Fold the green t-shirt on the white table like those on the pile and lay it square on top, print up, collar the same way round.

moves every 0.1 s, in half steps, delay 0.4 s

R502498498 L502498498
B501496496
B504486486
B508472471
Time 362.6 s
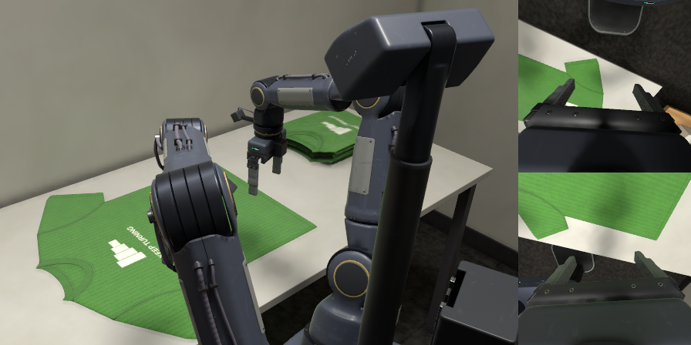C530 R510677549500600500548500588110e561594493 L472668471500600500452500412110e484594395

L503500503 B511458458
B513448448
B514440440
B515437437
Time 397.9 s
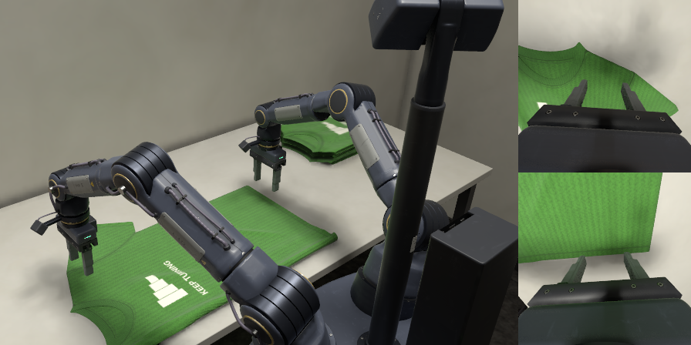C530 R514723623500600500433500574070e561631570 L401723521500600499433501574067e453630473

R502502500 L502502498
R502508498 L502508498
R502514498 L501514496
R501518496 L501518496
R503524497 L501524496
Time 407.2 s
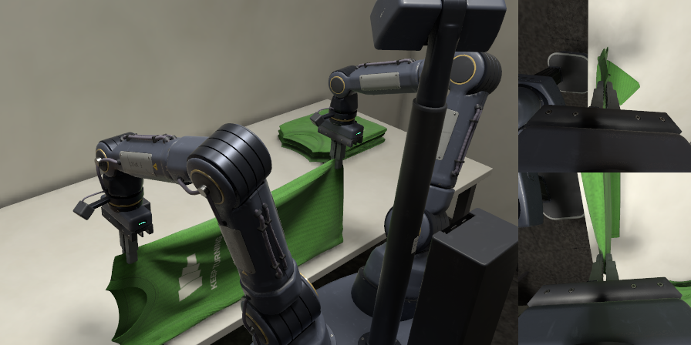C530 R558677574500600500433500574005e612593524 L444678472500600500433500574005e495594418

L502500498
hold
hold
hold
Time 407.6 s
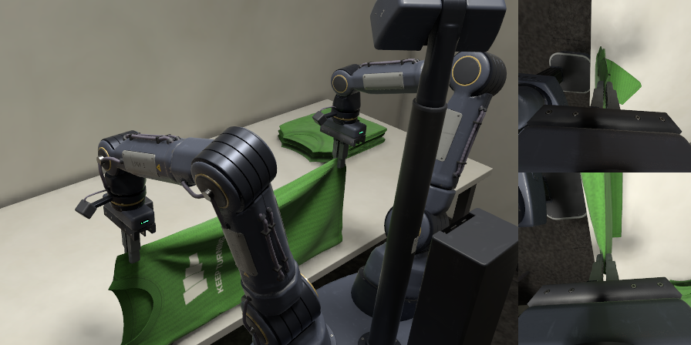C530 R558677574500600499433500574005e613594524 L445677472500600499433500574005e495594417

hold
hold
hold
hold
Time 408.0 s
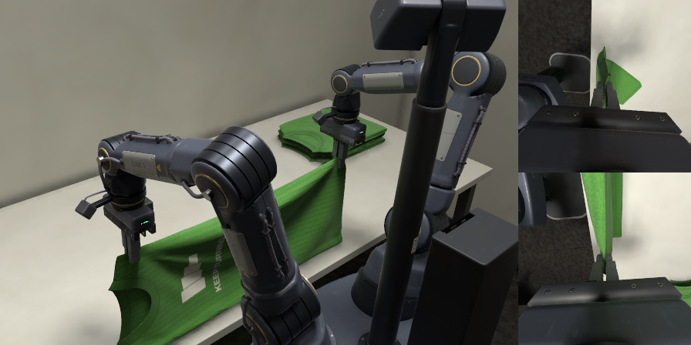C530 R558677574500600499433500574005e613593524 L445677471500600499433500574005e496594417

hold
hold
hold
hold
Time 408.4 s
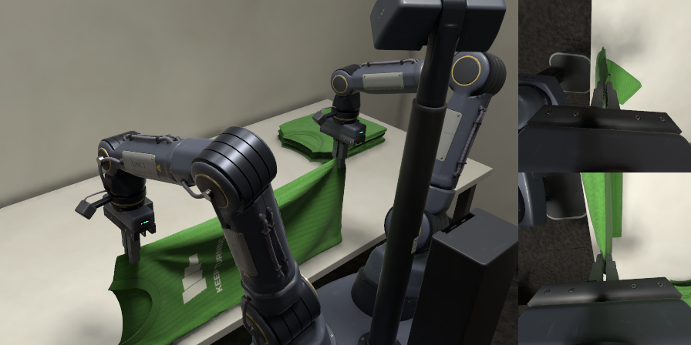C530 R558677574500600499433500574005e613593524 L445677471500600500433500574005e496594417

hold
hold
R502504500 L500504498
R502510502 L498510500
R501518506 L496518501
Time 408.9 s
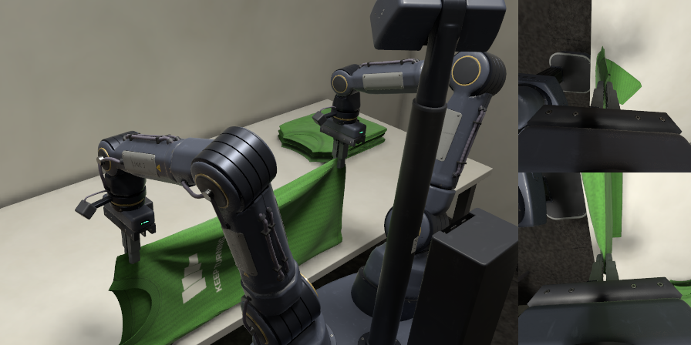C530 R558677574500600499433500574005e613593524 L445677471500600499433500574005e496594417

R498522509 L493522504
R490524512 L488524511
R485524518500500498500 L483524518498500498500
R481522525497500497500 L480524523
R477522527 L477522526498500498500
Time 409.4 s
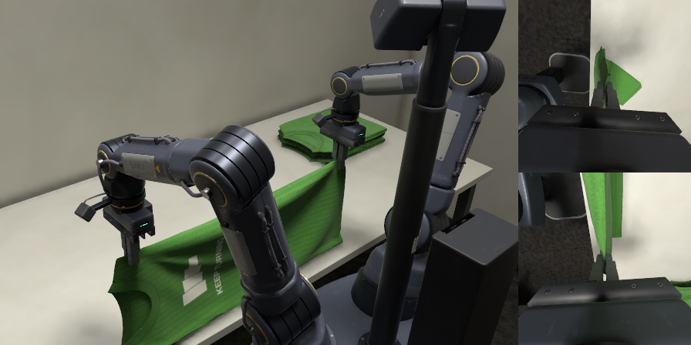C530 R558680575500600499433501574005e611594525 L444680472500600499433500574005e494594419

R477522527498500498500 L475522526498500498500
R479522525498500498500 L477520524497500497500
R480522523498500498500 L480524523
R480524523497500497500 L482526522498500498500
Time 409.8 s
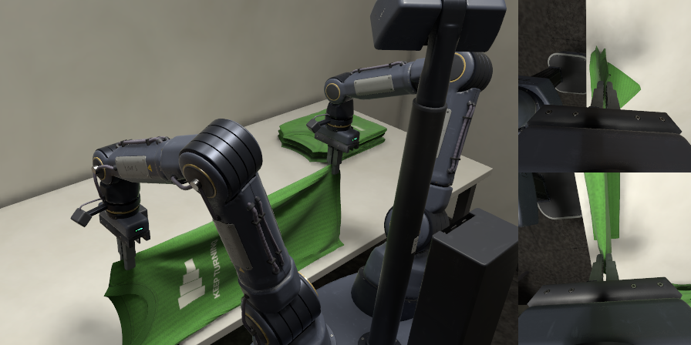C530 R554685579502600498433503574005e605594532 L441685476501600498433502574005e488594426

R482526522 L480526521498500498500
R482528522497500497500 L480526521497500497500
R482528520 L480528521497500497500
R482528520497500497500 L482528522496500499500
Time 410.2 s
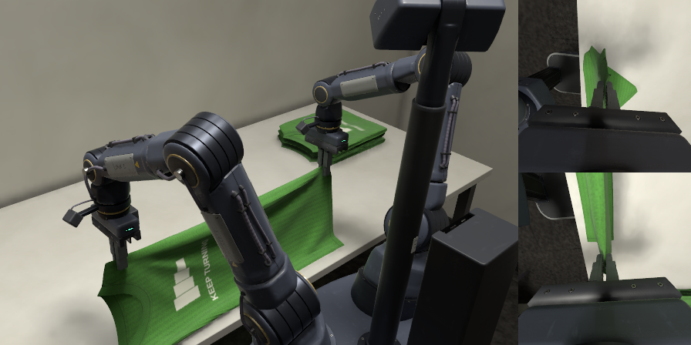C530 R550689584503600496433505574005e597596538 L436690481503600496433505574005e482596434

R482528520 L482528522496500499500
R482530522497500497500 L482528520498500498500
R482528520495500497500 L483530518497500497500
R482528520 L483530518497500497500
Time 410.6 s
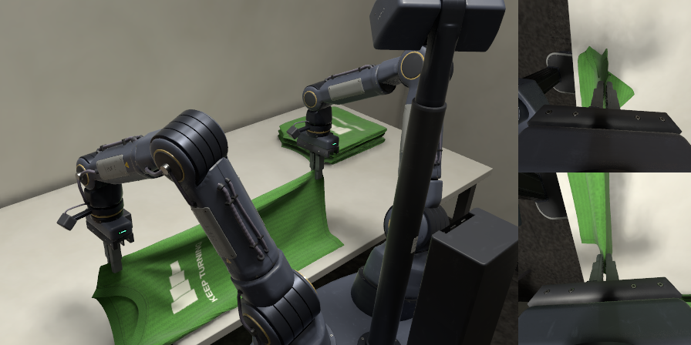C530 R545696589506600494433508574005e591599545 L431696486506600494433509574005e476599442

R484530520497500497500 L482530520495500497500
R486530519497500497500 L482528520
R484530520495500497500 L484530520497500497500
R484530520495500497500 L483530518497500497500
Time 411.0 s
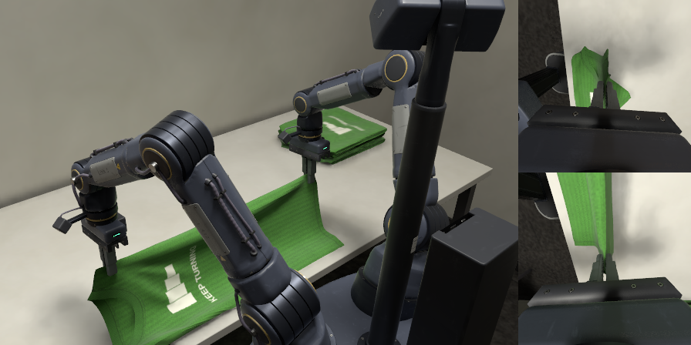C530 R541702593508599491433512574005e584604551 L428702490508599491434512574005e470603449

R483528518497500497500 L483528518495500497500e478530542
R482526520497500497500 L482526520495500497500
R482524522497500497500 L482524522495500497500
R480524523495500497500 L480524523497500497500
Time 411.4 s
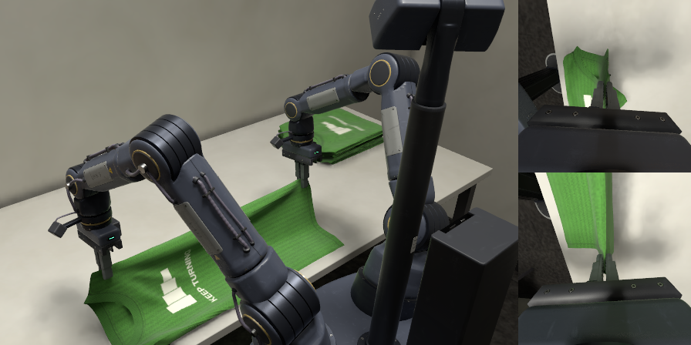C530 R538708597510599488433515573005e578609557 L424708494510599489434515574005e465609456

R478522523495500497500 L478522523495500497500
R479522525495500497500 L478522523495500497500
R479522525497500495500 L479522525495500497500
R480522523497500495500 L478522523497500497500
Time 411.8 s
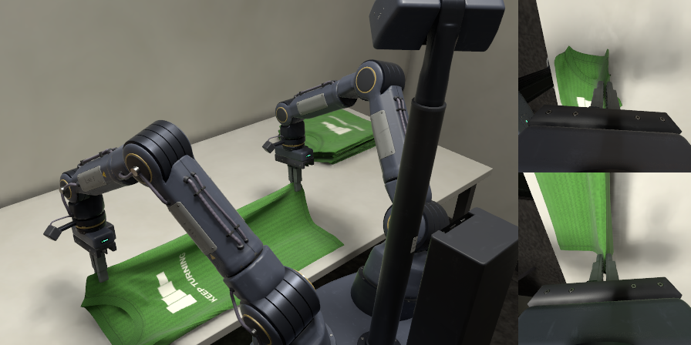C530 R534714602513598486434519573005e572616562 L420714499513598486434519573005e461615463

R480522523497500495500 L480522523495500497500
R480524523495500497500 L480524521495500495500
R482526522495500497500 L482526522495500495500
R482528520495500495500 L482526520495500495500
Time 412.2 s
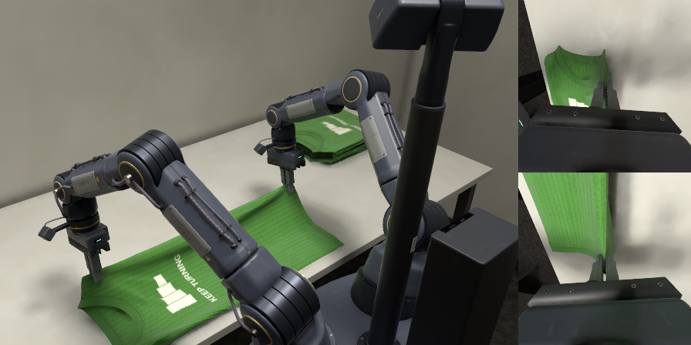C530 R528719608516597482435524572005e565624567 L414719505516597482435524572005e456623470

R482528520495500495500 L482528520495500497500
R484528520495500497500 L482528518495500497500
R485528518497500497500 L485530518495500497500
R485530516497500497500 L487530517
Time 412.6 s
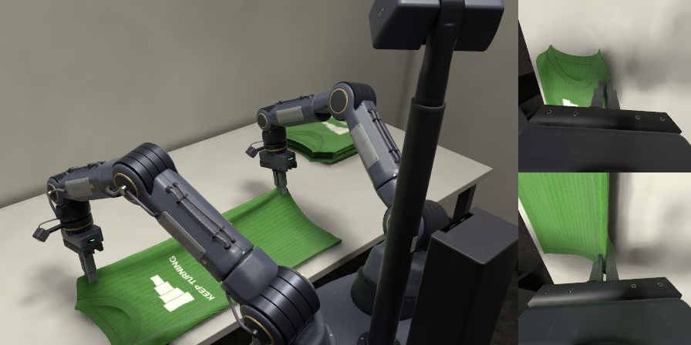C530 R525724612519596479435528571005e559634571 L411724509519596479436528571005e452634476

R489528515497500497500 L489528515498500498500
R492524512 L490524510498500498500
R493518508 L493518508
R495512503500500500500 L497512503500500498500
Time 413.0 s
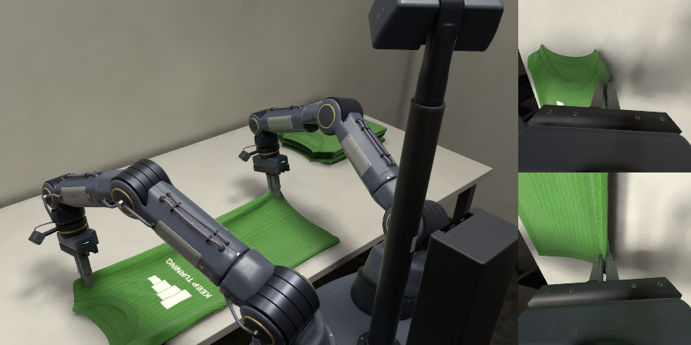C530 R521730616521595476436532570005e554646574 L407730513521595476436532570005e450645481

R500506500 L498506500
hold
hold
hold
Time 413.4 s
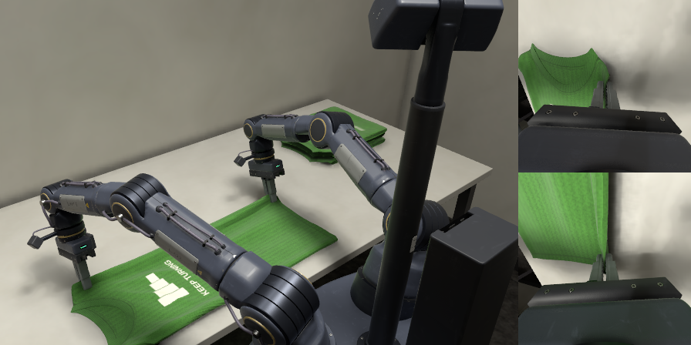C530 R518735619522594475437534570005e551653575 L405735516523594475437534570005e448653483

hold
R502498498500500498500
hold
R500500500500500500500 L502498500
R498500502 L500498502
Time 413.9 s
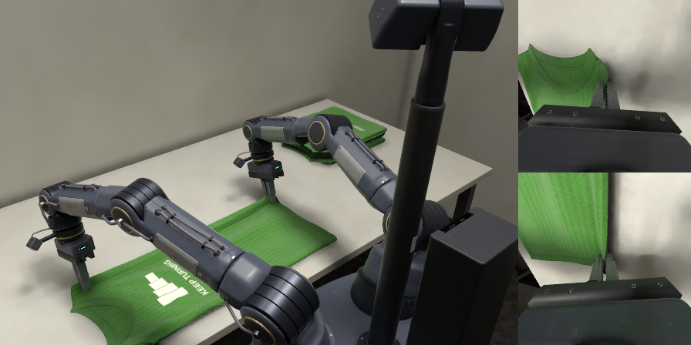C530 R519736619523594475437534570005e551654575 L404736516523594475437534570005e448654483

R497500505500500502500 L497500505500500502500
R495500507503500503500 L492500510503500503500
R493500508 L490498510
R495498505502500502500 L492498508503500503500
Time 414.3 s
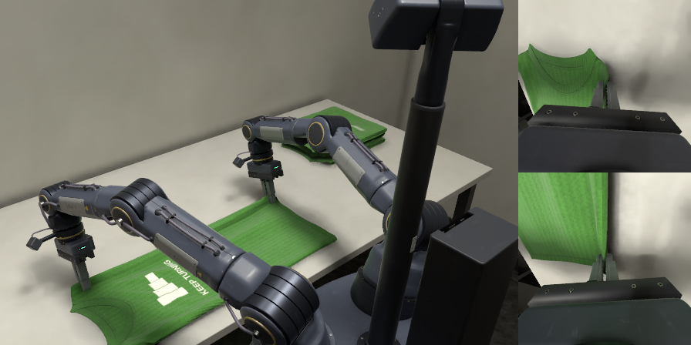C530 R518736619523594475437534570005e551655575 L404736516523594475437534570005e448654483

R497498503502500502500 L497500505
L500500500502500502500
R502498500
L502498498
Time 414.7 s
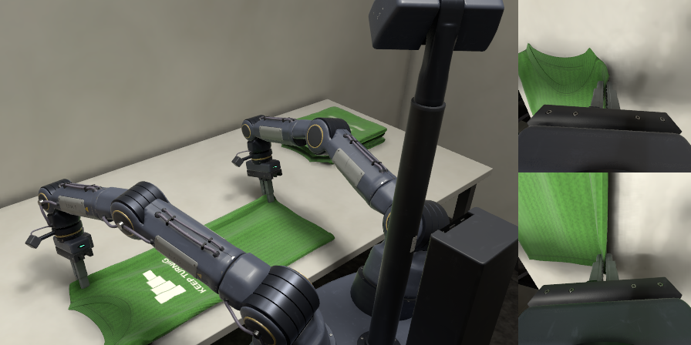C530 R517736621521595476436532570005e550657575 L402736518521595476436532570005e448657484

hold
hold
hold
hold
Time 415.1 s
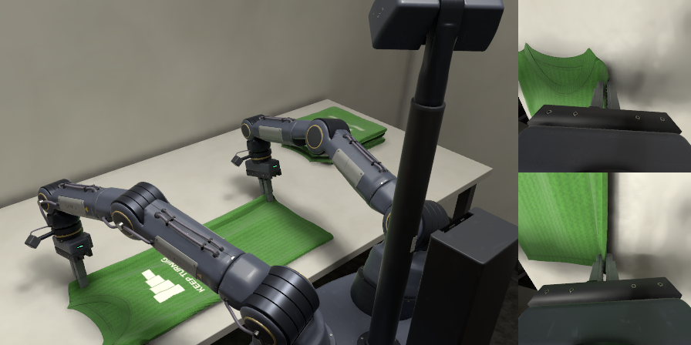C530 R516736621521595477436531570005e550657575 L402736518521595477436531570005e448657484

R503500495
hold
R502498498
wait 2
R503498497500500500521 L502498498500500500522
R503496497 L502496498
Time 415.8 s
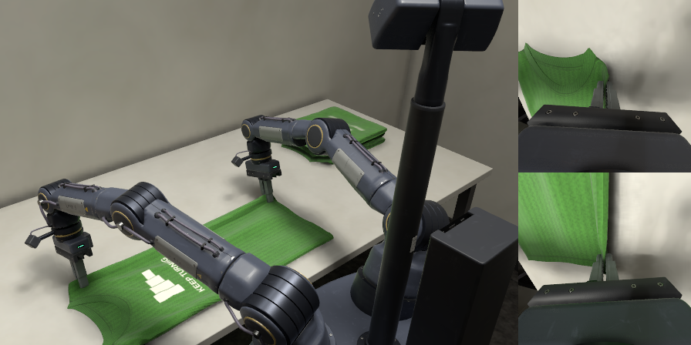C530 R516736621521595477436531570005e550656575 L402736519521595477436531570005e448657484

R502494500 L500494500
R498492502 L498492502
R493488506503500503500 L497488505503500503500
R490482508507500505500 L492482510505500505500
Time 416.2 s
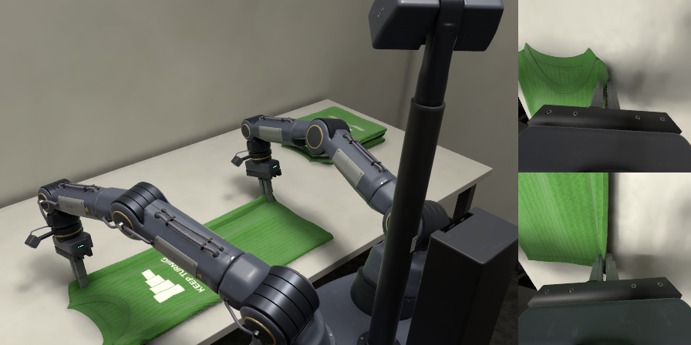C530 R516736621521595477436531570005e550656575 L402736519521595477436531570005e448657484

R490470510510500510500 L490470512510500510500
R488462513513500512500 L489464515513500512500
R490452510515500513500 L492450510515500513500
R493448508515500513500 L493446508515500513500
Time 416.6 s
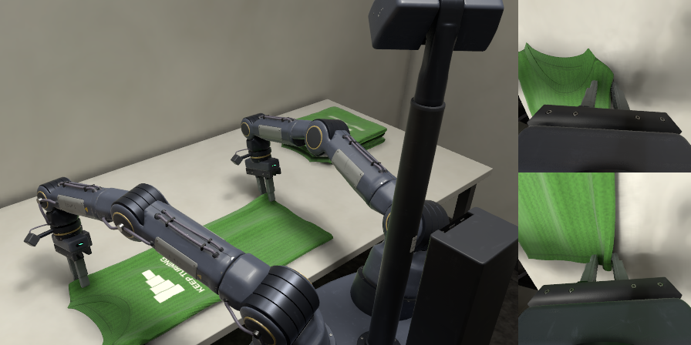C530 R515734622519596478436529571026e550656575 L401735520520596478436529571027e448656484

R500442502515500513500 L498442500515500513500
R503444497515500513500 L503444497515500513500
R503462495 L503462497
hold
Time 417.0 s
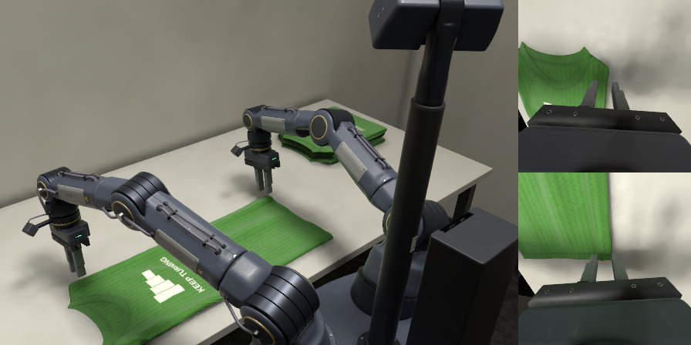C530 R513726625512598487434518573026e554644573 L398727522512598487434518573027e450645481

hold
hold
R502496498 L503496497
R502488498e493492497 L503488497e501490504
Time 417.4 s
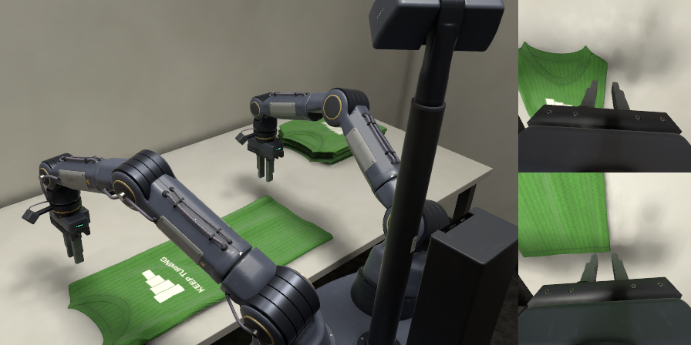C530 R513717625505600495433507574026e558634571 L398718522505600494433507574027e452635477

R502472498e493476497 L502472498e501476504
R502456498e496462499 L502456498e501462504
R502446498e498456500 L502446498e500456502
R502440500e498452500 L502440498e500452502
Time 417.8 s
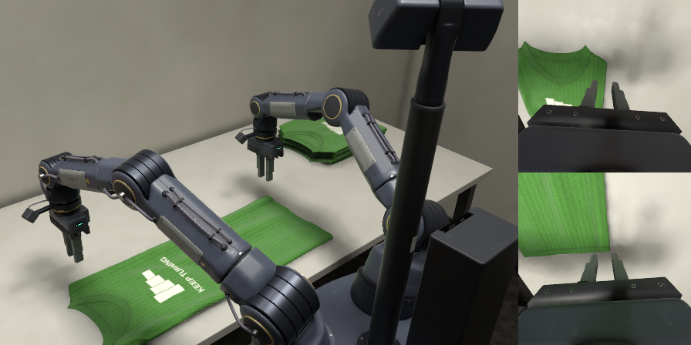C530 R513717625505600494433507574026e558633570 L399718522505600494433508574027e452634477

R502444500e498456500 L502444498e500456502
R502452500e498458500 L502452500e498458502
R502468498e497466503 L502468500e497466503
Re497484503 Le498488502
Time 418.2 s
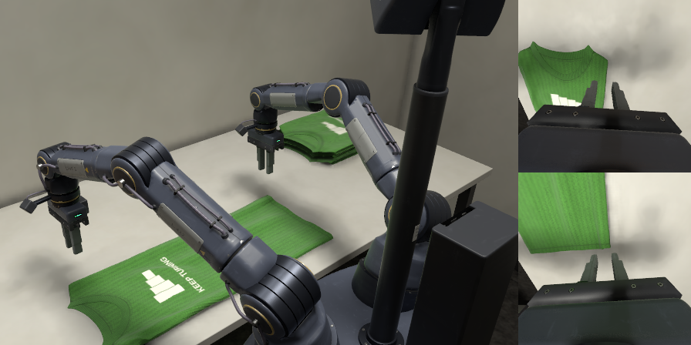C530 R513708625505600495433507574026e558624570 L398708522505600494433507574027e453624477

hold
hold
hold
hold
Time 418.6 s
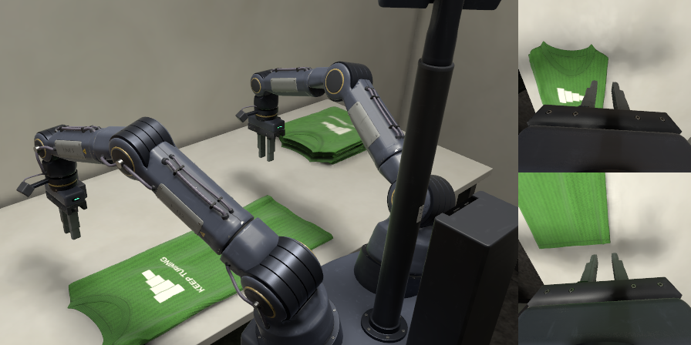C530 R513700625505600495433507574026e558616570 L398700522505600494433507574027e452617477

B500500498
B500500492
B499500480
B498500467
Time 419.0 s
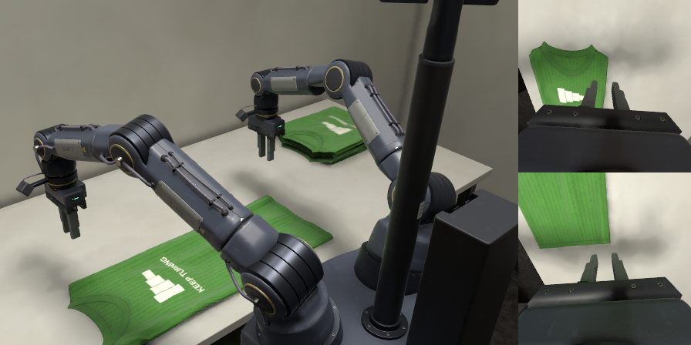C530 R513700625505600495433507574026e558616570 L398700522505600494433508574027e452617477

B498500454
B498500444
B497501434
B497501426
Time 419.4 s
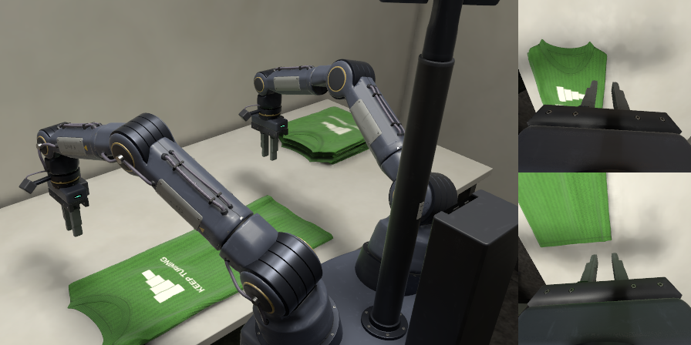C530 R519700626505600494436507576026e564616570 L401700528505600494436508576027e454617482

B497501422
B496500419
B496500418
B496501420
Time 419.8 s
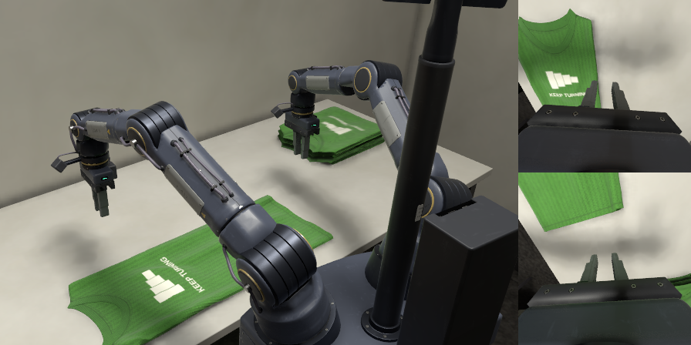C530 R548700631504600494449507586026e584616567 L415700554504600493449508586027e460617501

B497501423
B497501431
B498500439
B498500450
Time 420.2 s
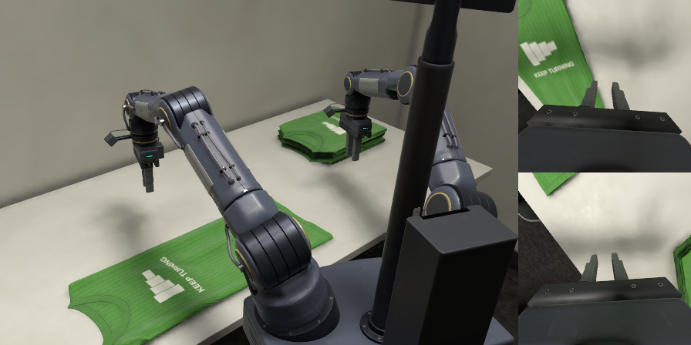C530 R588700629502600493470507595026e609616559 L441700583502600493470508595027e473617522

B498500461
B498500473
B499500487
hold
